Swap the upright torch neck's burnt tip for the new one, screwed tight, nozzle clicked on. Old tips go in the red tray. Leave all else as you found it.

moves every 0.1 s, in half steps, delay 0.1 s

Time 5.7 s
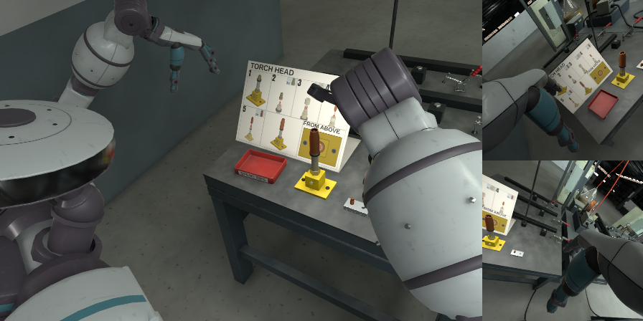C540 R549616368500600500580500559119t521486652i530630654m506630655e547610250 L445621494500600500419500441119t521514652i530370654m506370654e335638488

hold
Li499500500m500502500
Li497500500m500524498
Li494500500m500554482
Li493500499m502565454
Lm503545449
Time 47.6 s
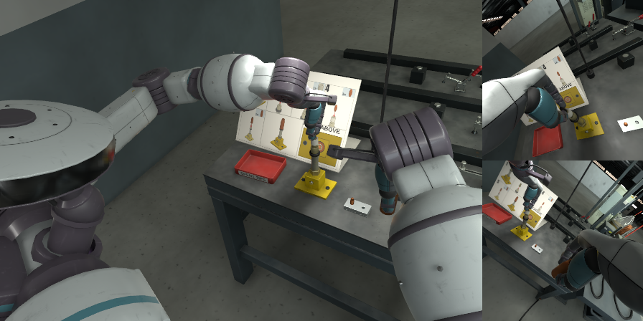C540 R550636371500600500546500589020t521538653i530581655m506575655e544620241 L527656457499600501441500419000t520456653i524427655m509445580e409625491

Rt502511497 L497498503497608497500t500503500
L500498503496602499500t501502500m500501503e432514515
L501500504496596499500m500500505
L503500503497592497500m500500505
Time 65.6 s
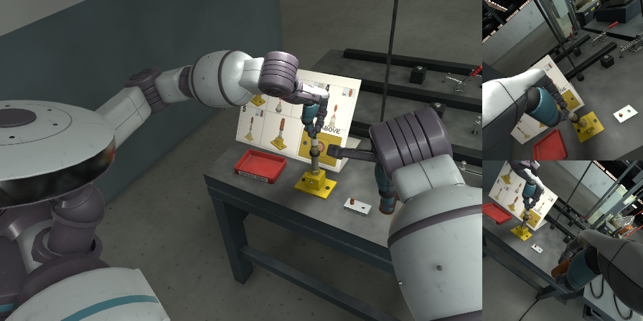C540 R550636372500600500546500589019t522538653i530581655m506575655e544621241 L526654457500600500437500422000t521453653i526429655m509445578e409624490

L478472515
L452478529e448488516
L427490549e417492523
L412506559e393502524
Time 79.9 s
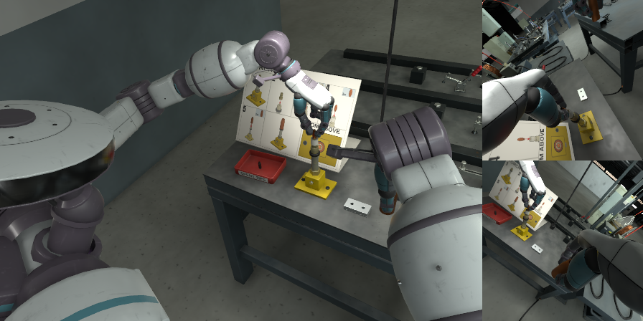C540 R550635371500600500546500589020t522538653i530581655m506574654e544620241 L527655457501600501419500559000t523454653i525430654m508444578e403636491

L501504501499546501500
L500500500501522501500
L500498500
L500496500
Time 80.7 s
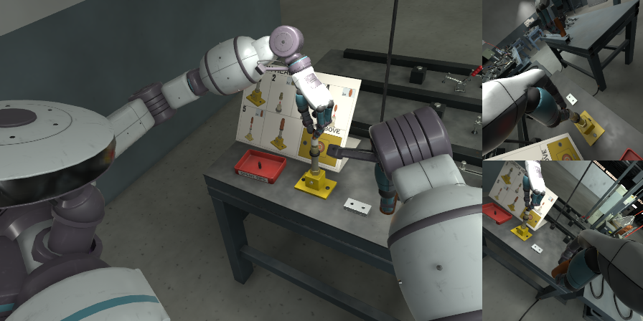C540 R550636372500600500546500589020t522538653i530581655m506574654e544621241 L527654457500600500439500579000t524454653i525430654m508444578e409636489

L500500500500514500500t500488496i501511496
L500502500500520500500t500496499i500504499
L500504500500518500500t500501500i501500500
L501504501500498500500i501500500
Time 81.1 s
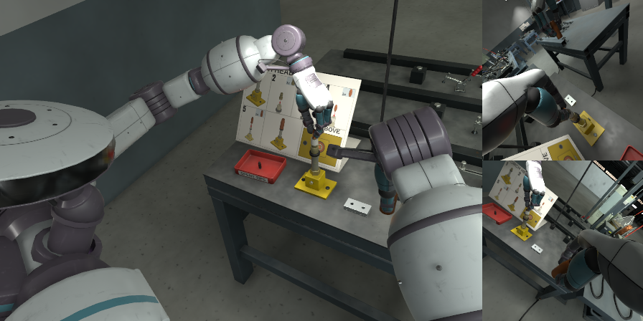C540 R550635371500600500546500589020t522538653i530581655m506574654e544620241 L527655457500600500447500585000t523455653i525429654m508444578e411635488

L500504500500472500500t500501500i500499500
L497502500501440501500
L496500501500416500500t500502500i499498500e431490522
Rm500499500 L497500500501404499500
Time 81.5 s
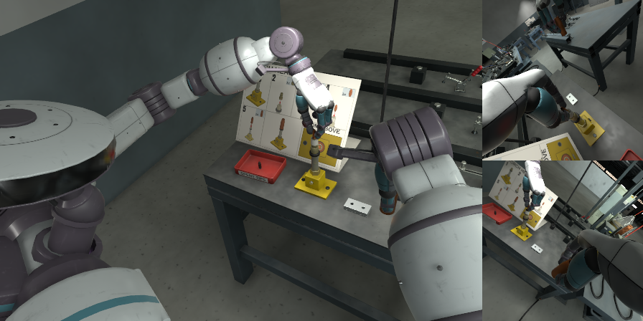C540 R550636372500600500546500589020t522538653i530581655m506574654e544621241 L527655458499600500428499569001t523457653i525427655m508444578e403635491

L497500500500404497500i500498499
L497500497500406497500e472518503
L499500499501404499500i500500499e507560487
L500502497501398499500t498501500i498496501m500501507e542592471
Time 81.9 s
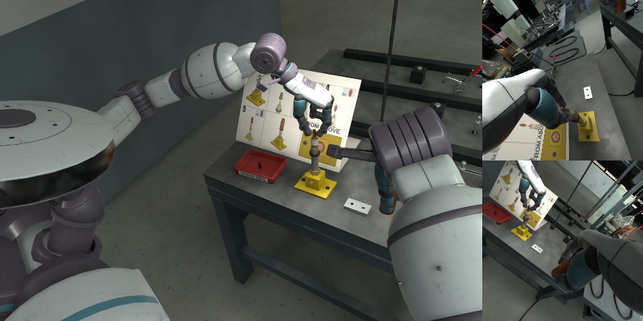C540 R550635371500600500546500589020t522538653i530581655m506575655e544621241 L526655458499600500401499510003t523458653i525425654m508444578e397638492

L500502497501392499500t498497500i499499501m500501515e560574466
L500502497503388500500m500501513
L500498497504394501500t499496500i500503500
L499498496504410501500t500501500i500503500
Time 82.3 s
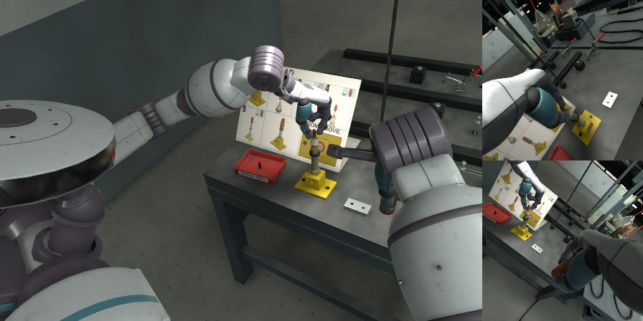C540 R550635372500600500546500589020t522538653i530581655m506575655e544620241 L526655457501600498419500441001t521456653i524424655m508446592e410648486

L501500496503422503500i500503500e573492473
L501500496503432503500i500504500e555452489
L501498496503448503500i500504500e534416505
L500496500503472503500t500499500i500501500e509406517
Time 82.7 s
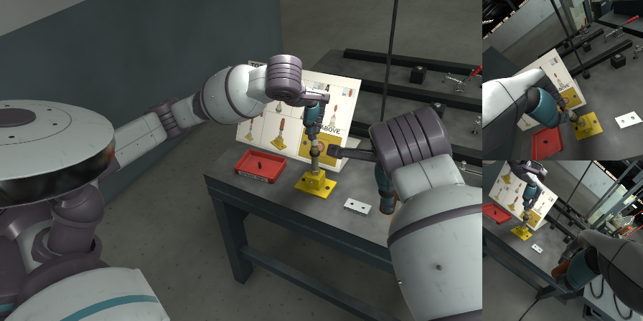C540 R550636372500600500546500589020t522538653i530581655m506575655e544620241 L527655457501600499460500409000t521457653i524427655m508446593e420640484

L499498501501504501500t501493499i501505498m500500498e483434520
L497500503500538500500t501487496i502512495m500501496e458464523
L497500503500578500500t502483494i503517493
L497498503499604499500i503516494m500500496
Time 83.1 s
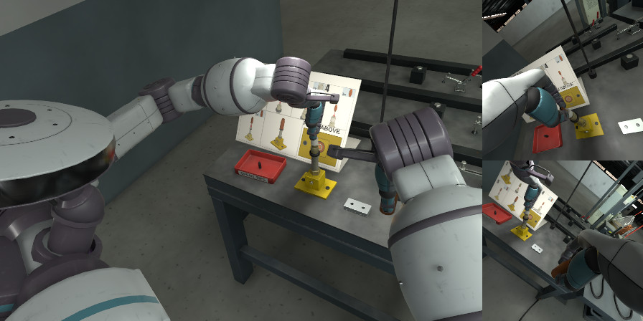C540 R550636371500600500546500589020t522538653i530581655m506575655e544621241 L527655457500600500451500413000t522454652i524429654m508446590e413631488

L497498503499612499500t501485495m500500496e401506530
L500498503497608497500m500500496
L500496503497602497500m500500496
L500496503497598497500
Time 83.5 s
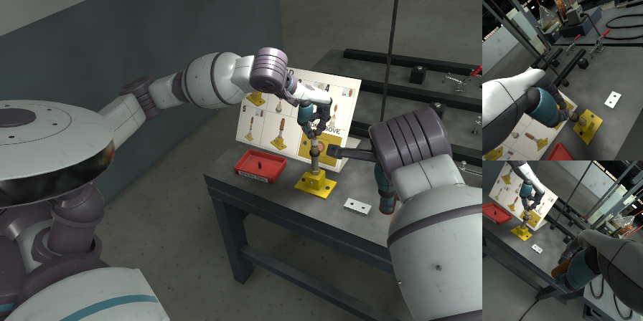C540 R550635372500600500546500589020t522538653i530581655m506575655e544620241 L526656457499600501405499468000t522453652i525429654m509446585e398632493

L501496504497596497500m500500496
L503498503497594497500e506510497
L503498503496594499500m500499497
L503496503497596500500
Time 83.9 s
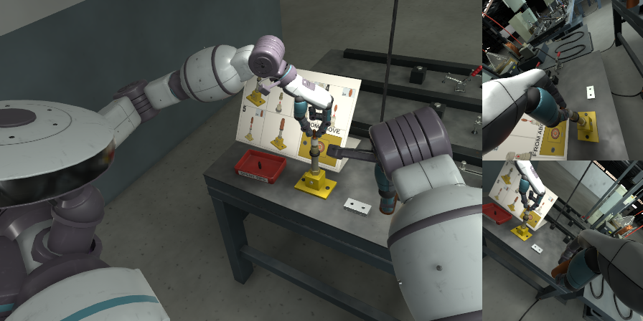C540 R550635372500600500546500589020t522538653i530581655m506575655e544620241 L527656457500600501405499532000t522453652i525429654m509446581e398634492

L504498501497598500500
L503498500499588499500t500492497i501509497
L503496500499564499500t500499500i500501500
Lt500501500i500499500m500501501
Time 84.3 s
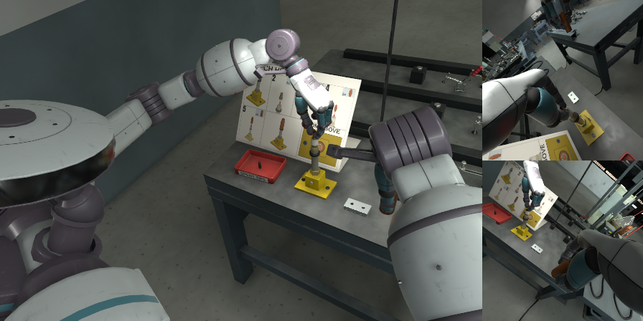C540 R550636372500600500546500589020t522538653i530581655m506575655e544620241 L527656457501600500442500581000t522454652i525429654m509445580e410637489

L501498501499496501500
L500500500501462501500t499500500i500499500
L499500501501428501500t499500500i500499500
L497498500500408500500t500501500i500498500
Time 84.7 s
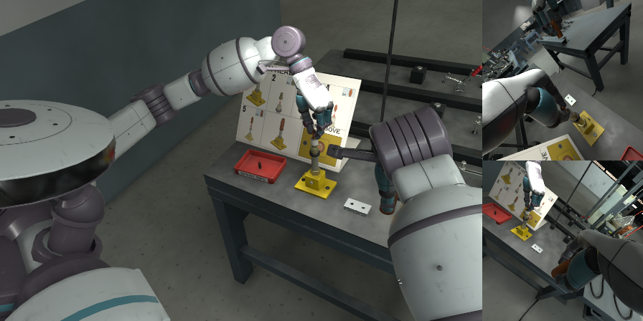C540 R550636372500600500546500589020t522538653i530581655m506575655e544620241 L527655458499600501434499576000t522456653i525427654m509446581e406637490

L497498500499404499500t500501499
L497500497500406497500e461516506
L497500497503404497500e493556490
L500502497503398497500e528592471
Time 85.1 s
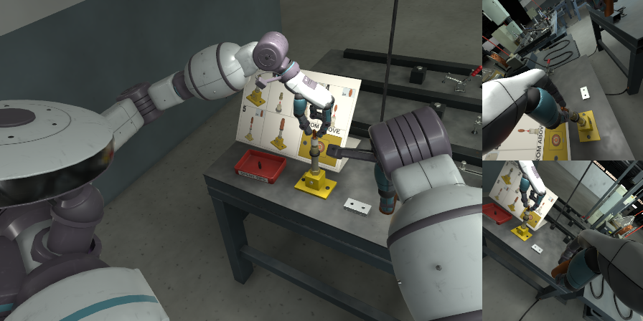C540 R550635372500600500546500589020t522538653i530581655m506575655e544620241 L527655457499600499402499520001t522457652i525425654m509446581e398640491

L500502500501392499500t499501501i499500500m500500512e550584465
L499502499503388500500t499499501i499503500
L499500499503392500500t500498501m500499509
L500496497504412501500t500496500i500503500
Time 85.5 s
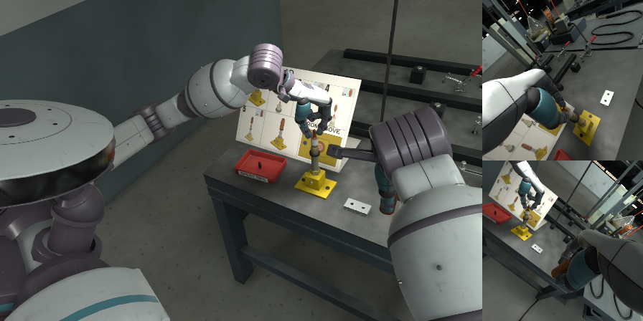C540 R550636372500600500546500589020t522538653i530581655m506575655e544620241 L526656457500600499414499449000t521457653i524426655m509447591e409651485

L500498497504434501500t500498500i500498500
L500500497503446503500t501494498i501506498m500500499
L500500497503450503500t502487496i502513496m500500496e544474489
L501500496503454503500t502483494i503518494e527426509
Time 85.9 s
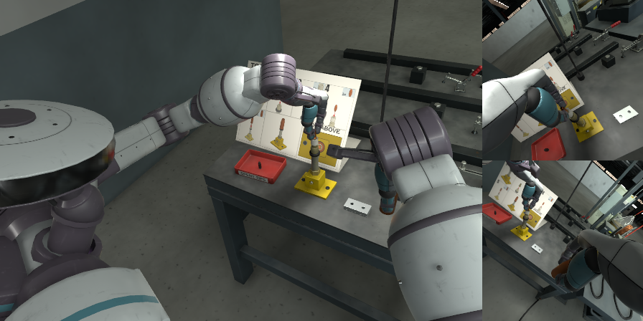C540 R550636372500600500546500589020t522538653i530581655m506575655e544620241 L526655457501600499446499416000t521454653i524428654m509446592e419650482

L500498497501460501500m500500496e514398520
L499498499501476501500t504484494m500500496e503404520
L500498500500504500500m500500496e483434520
L499498501499540501500t504485495m500500496e458462523
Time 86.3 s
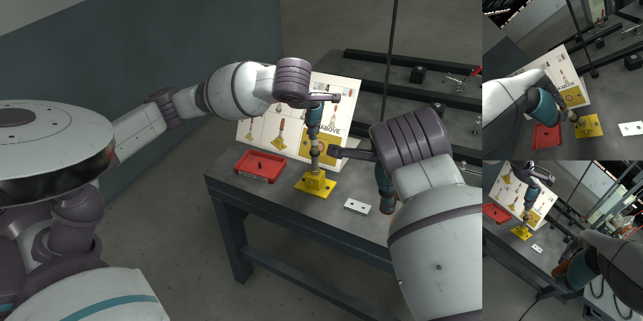C540 R550636372500600500546500589020t522538653i530581655m506575655e544621241 L527655457500600501466501406000t519453652i525429654m509446586e419633486

L499498501499580501500m500500496
L499498501499604499500
L499498501497610497500t505484495m500500496e401508530
L500498503497608497500
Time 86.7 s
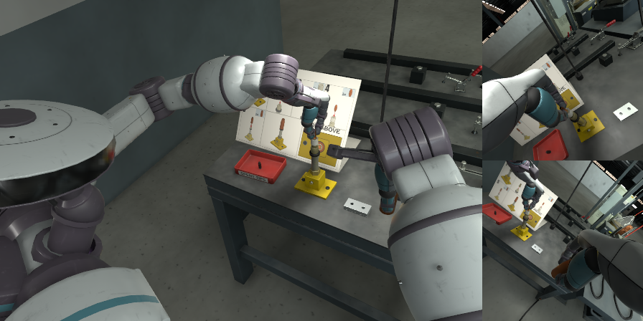C540 R550636372500600500546500589020t522538653i530581655m506575655e544620241 L526656457499600501422500437000t520453652i525429654m509446582e404632491

L500498503497602497500
L501498501497598497500m500499499
L501498501496594499500
L501498501497592500500e506508497
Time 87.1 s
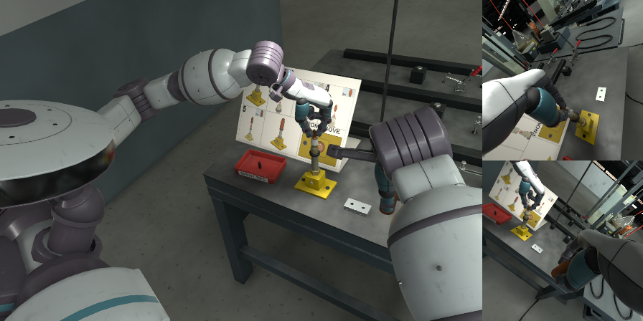C540 R550636372500600500546500589020t522538653i530581655m506575655e544620241 L527656457499600501400499501000t520454653i525429654m509445579e396634493

L501498501499592499500
L501498501499596499500
L501498501497600500500
L503498500497590500500t502491497i501509497
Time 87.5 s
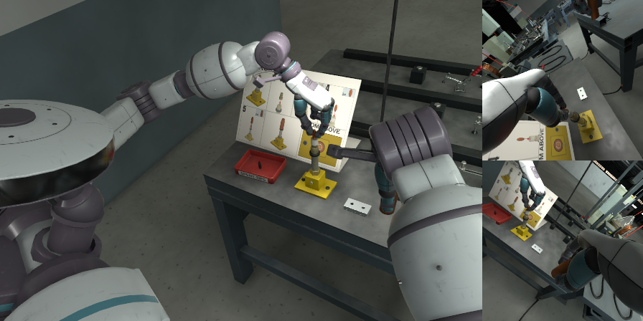C540 R550636372500600500546500589020t522538653i530581655m506575655e544620241 L527656458501600501421500561000t521453653i525429654m509445579e404636490

L503498500499564501500t500499500i500501500
L501498499499536501500t500501500i500499500
L500498500500516503500
Lt499500499i500500499
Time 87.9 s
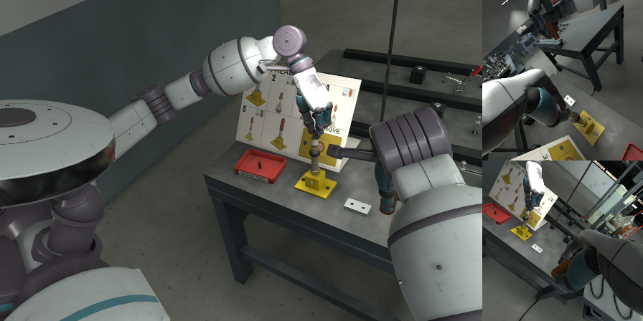C540 R550636372500600500546500589020t522538653i530581655m506575655e544620241 L527655457501600500450501587000t521456653i524427655m509445579e412637488

Lt500500499i500499500
Lt500502500i500497500
L500500500500498500500t500503500
L500500500500486500500i500499500
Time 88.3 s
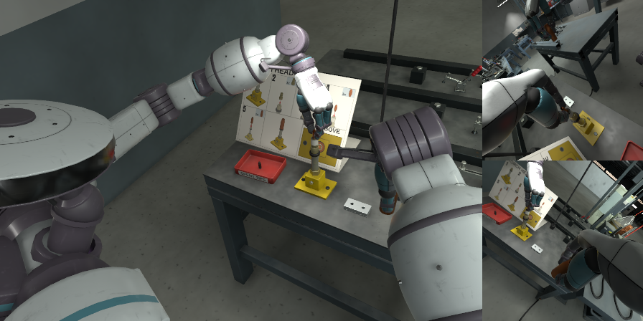C540 R550636372500600500546500589020t522538653i530581655m506575655e544620241 L527655457500600500451500587002t521457653i524425654m509445579e413637488

L499500501500468500500t500502500m500501505
L497500500500440500500t500502500i499499500
L497500500501418499500m500501509
L497498500501406499500m500500507
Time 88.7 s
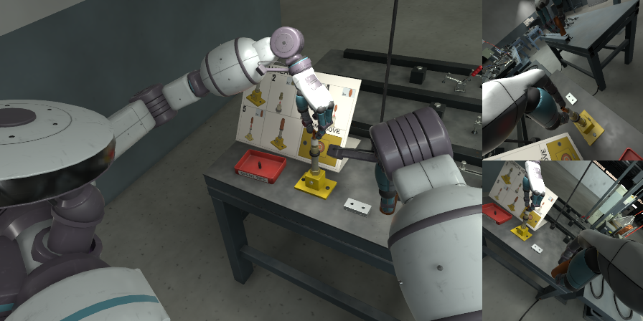C540 R550636372500600500546500589020t522538653i530581655m506575655e544620241 L527656458499600500428499570004t521460653i524424654m509446583e404637490

L497498500500404497500t501501501m500499505e448500514
L497500497500406497500m500500503e475532500
L499502496501402499500m500500503e510574481
L500502497501396499500t500499500i500499501m500500503e542594465
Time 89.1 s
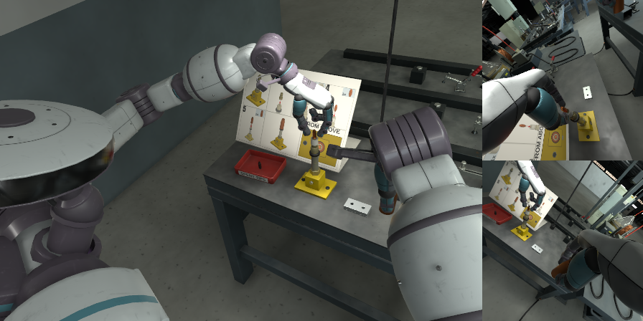C540 R550635371500600500546500589020t522538653i530581655m506575655e544620241 L526655457499600500401499512006t521461653i524424654m509446590e399643490

L501500499501388499500t500495500i500502501
L500500497503386500500t500494500i501504500
L499496496504400501500t500494500i501507500
L499500496504424501500t500495500i501506500
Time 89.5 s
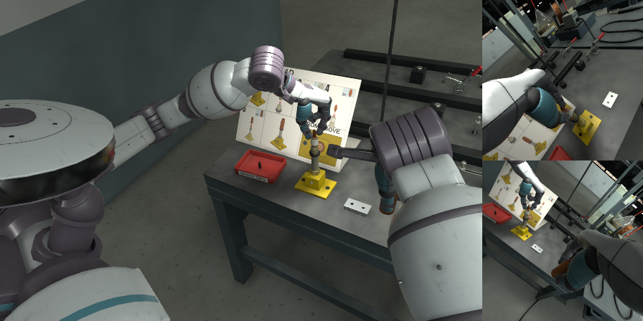C540 R550636372500600500546500589020t522538653i530581655m506575655e544620241 L526655457501600498420500441000t521457654i524426655m509446593e411651485

L500500497503442503500t500498499i500502499
L501502499503450503500t501492497i501509496m500500498
L501500496503450503500t502485495i502515494m500501496e538454498
L501498496501456501500t503482493i503518493e521410515
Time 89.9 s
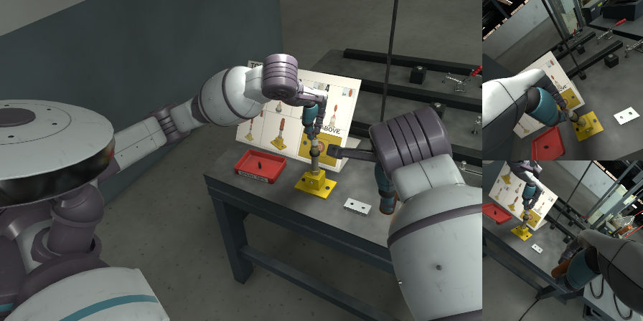C540 R550636372500600500546500589020t522538653i530581655m506575655e544620241 L526655457501600499449500414000t520454653i524428655m509446592e420649482

L500496500501464501500t504483494m500500496e509392522
L500496500501490501500m500500496e495416520
L500496500501520501500m500500496e471452522
L499498501499560501500m500500496
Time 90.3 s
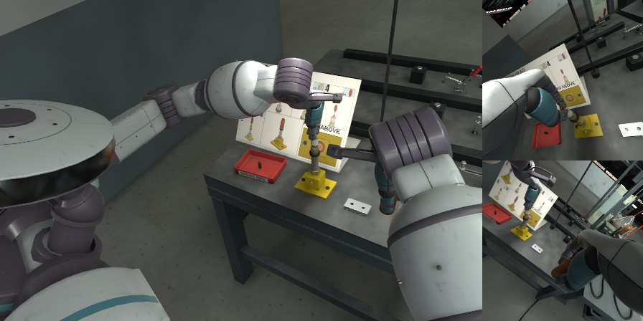C540 R550636371500600500546500589020t522538653i530581655m506575655e544620241 L527656457500600501465501406000t519453652i524429654m509446586e418632486

L499498501497594500500e409496534
L497498503499610499500t506483495m500500496
L499496501497610497500
L500498503497604497500t505483494m500499497e431508517
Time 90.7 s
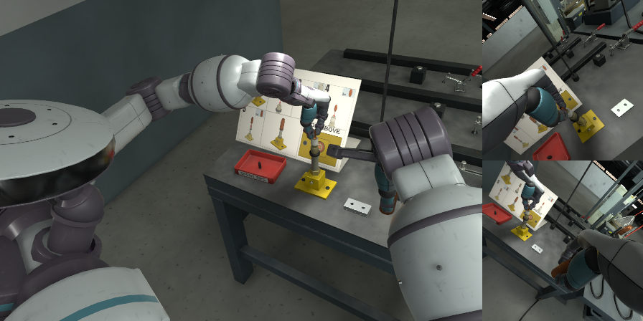C540 R550635372500600500546500589020t522538653i530581655m506575655e544620241 L526656457499600501417500445000t520453653i524429654m509446582e402632492

L500498503497600497500
L500496503497596497500
L501498501496594499500
L501498501496592499500
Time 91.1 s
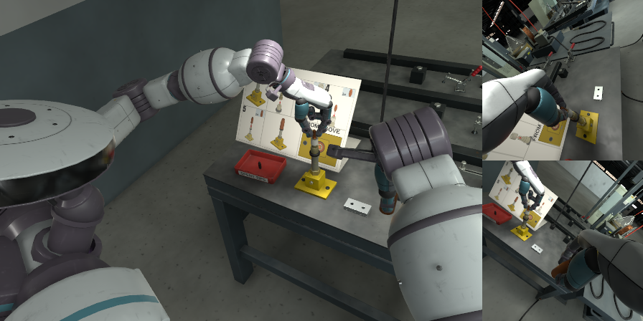C540 R550636372500600500546500589020t522538653i530581655m506575655e544620241 L526656457499600501400499510000t520453653i524429654m509445580e396634493

L503498500497594500500
L503498500497596500500
L503496500497596500500t504487495i502514495m500499499
L503496500497576500500t502495499i501505499m500500499
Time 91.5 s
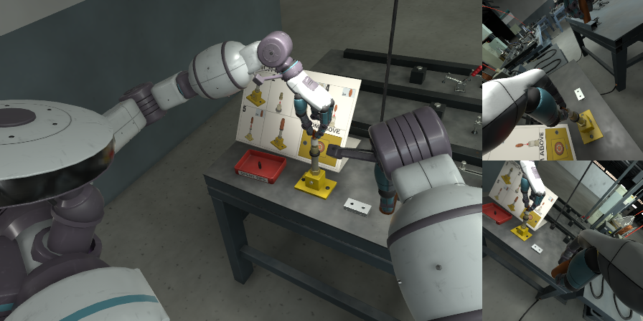C540 R550636372500600500546500589020t522538653i530581655m506575655e544620241 L527656458500600500426500568000t520453653i524429654m509445579e406637490

L501496499500550500500t499500500i500499500m500501500
L500496500501512501500t499500500m500501501
L500498500500478503500i500499500
L499500501500442503500t500500499
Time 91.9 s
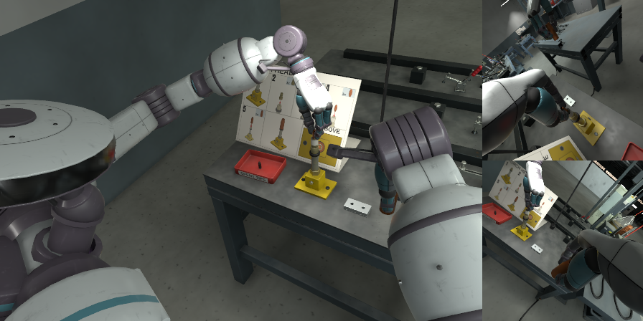C540 R550636372500600500546500589020t522538653i530581655m506575655e544620241 L527655458501600500446500584000t520455653i524427655m509445580e410638488

L497500500500418500500t500502499i500498499
L496500499501406499500t500503499i499497499
L496498499500404497500i499497500
L497500497500406497500t500502500e475528500
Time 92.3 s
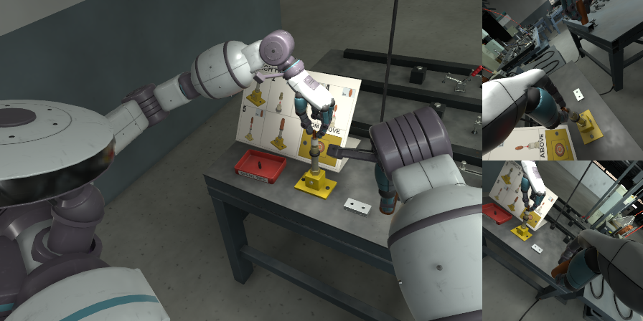C540 R550635372500600500546500589020t522538653i530581655m506575655e544620241 L527655458499600500410499543002t520458652i524425654m509445580e399637492

L499502499501402499500t501502501m500499504e510572481
L499504499500396500500t501502501i500499500m500500512e545596465
L500502500500388500500t501498501i500503501m499501512
L500502497503386500500t500496500
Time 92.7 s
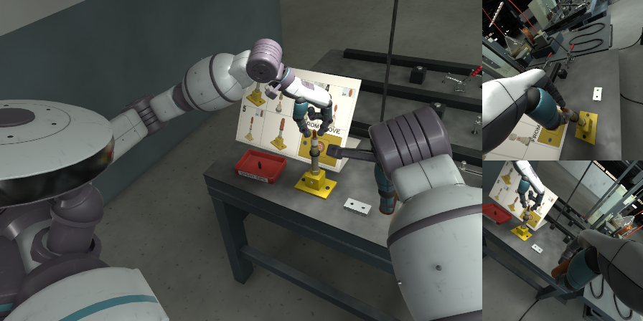C540 R550636372500600500546500589020t522538653i530581655m506575655e544621241 L526655457500600498403500476005t521460653i524423655m509446588e404651487

L499498496504400501500t501495500i501505500
L499498496504424501500t500495500i501507499
L499500499503442503500i500502499
L500500500503448503500t500499500i500503499
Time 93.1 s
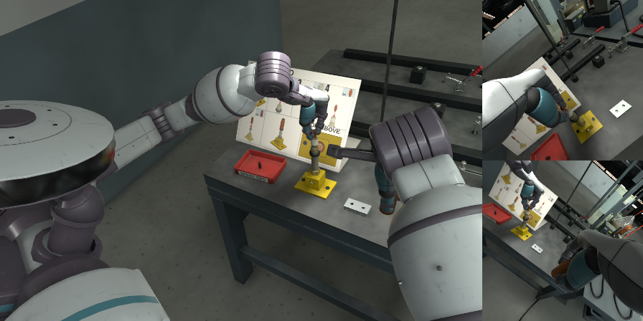C540 R550636371500600500546500589020t522538653i530581655m506575655e544621241 L526655457501600499435500424000t521456654i524427656m508446593e415651483

L501500496503450503500t501492497i501509497m500500498e540454497
L501500496503456503500t502486495i502516495m501501496e523412514
L500498500503464503500t503483494i504520493e510394521
L497498500501490501500i503518493m500500496e492416520
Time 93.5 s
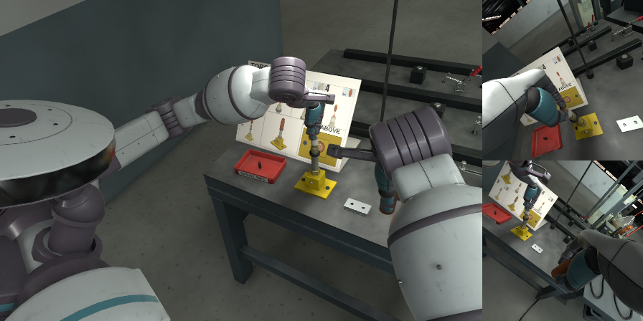C540 R550636372500600500546500589020t522538653i530581655m506575655e544620241 L527656457501600500463500407000t520454653i524429655m509447590e421638484

Rt502513497i499490498 L497498500499520501500t503483494i503518493m500500496
L499498501499560501500m500500496e440478528
L499498501497594500500m500500496
L499498501499612499500
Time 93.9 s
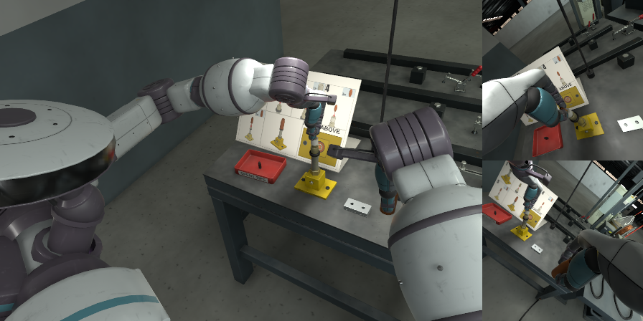C540 R550636372500600500546500589020t522538653i529581655m506575655e544621241 L527656457499600501444500417000t520454653i524430655m509447585e411631489

L497498503497612497500t504483494m500500496e410508524
L499498501497604497500
L500498503497598497500
L500498503497596497500m500498498
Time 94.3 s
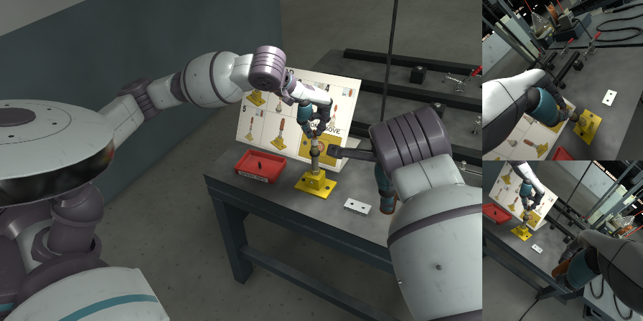C540 R550635372500600500546500589020t522538653i529581655m506575655e544620241 L527656457499600501403499477000t521454653i524430655m509446581e397633493

L500498503497594497500
L501498501499594499500e515510495
L501498501497594500500
L501498501497598500500
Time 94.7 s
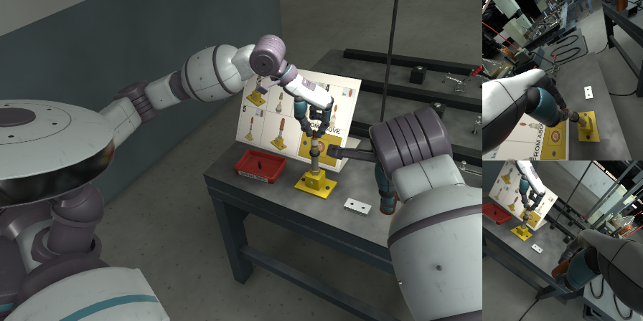C540 R550636372500600500546500589020t522538653i529581655m506575655e544620241 L527656457500600501408499540000t521454653i524430655m509444579e399635492

L501498501497598500500t503486495i502514495
L501498501499578499500t501495498i501505498
L503498500500550500500t500501500i501500500
L501498501500524503500i500499500
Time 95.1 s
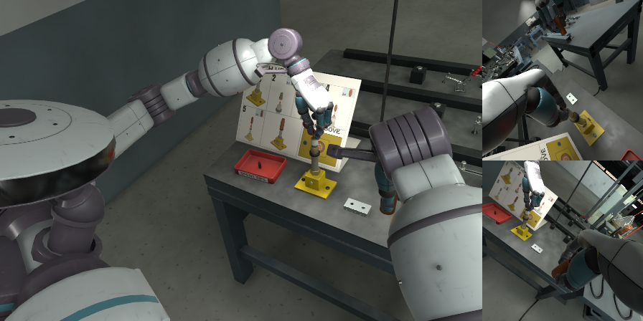C540 R550636372500600500546500589020t522538653i529581655m506575655e544620241 L527656457501600500445501583000t521455653i524429655m509444579e410637488

L500498500500510503500
Rt501512496 Lt499500500i499500500
Lt500502500i500498500
Lt500504500i500496500
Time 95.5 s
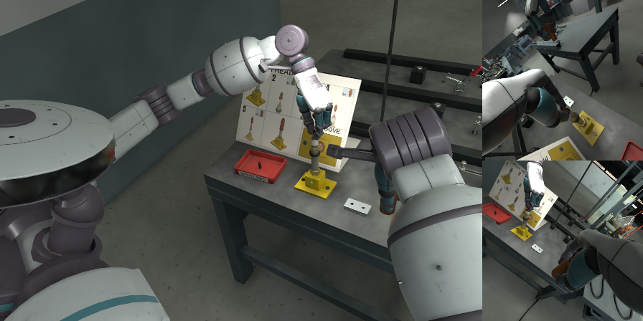C540 R550636372500600500546500589019t522539653i529581655m506575655e544620241 L527656457500600500451500587000t521456653i524427655m509444579e412637488

Li500496499
Li499498500m500500502
L500500500500494500500t500501500m500500505
L500500500500478500500t500501500m500503507
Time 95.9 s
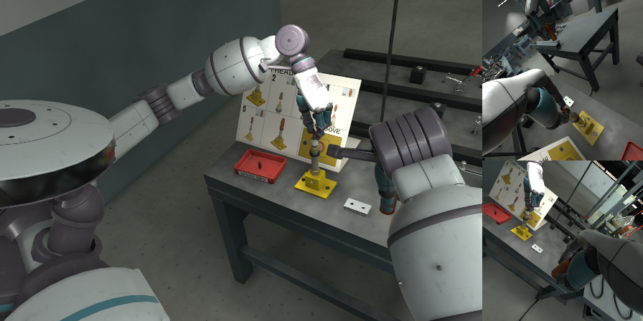C540 R550636372500600500546500589019t522539653i529581655m506575655e544620241 L527656457500600500451500587005t521460653i524423655m509445580e412637488

L499500501500456500500m500501508
L499498501501428499500m500499505
L497498500501410499500m500498505
L496498499500404497500m500500503
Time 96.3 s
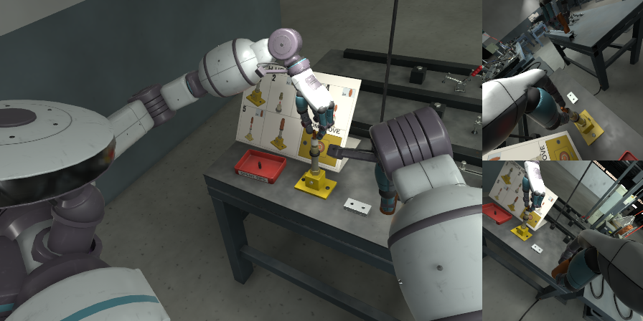C540 R550636372500600500546500589019t522539653i529581655m506575655e544620241 L527656458499600501423499564005t521460653i524423655m509445589e403637491

L497500497500406497500m500500502e459516508
L499500499500404497500m500500502e493554490
L500502497501398499500e531590471
L500502497501392499500t500498500i500503500e550582465
